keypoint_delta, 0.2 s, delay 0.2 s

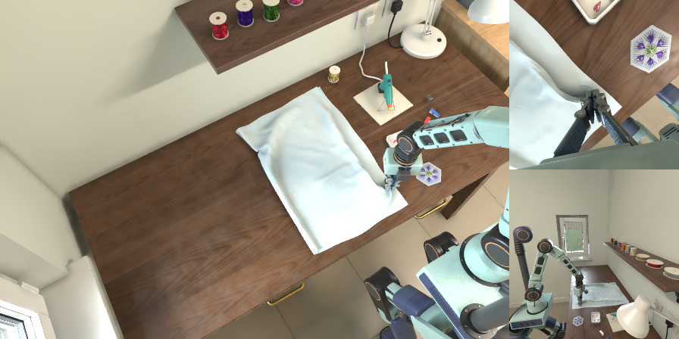R 364 1256 607, 0 100 0, 100 0 -6, 2. Camera 1285, -5 88 47, 100 5 0

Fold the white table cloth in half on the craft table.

R503470498505500501496500498
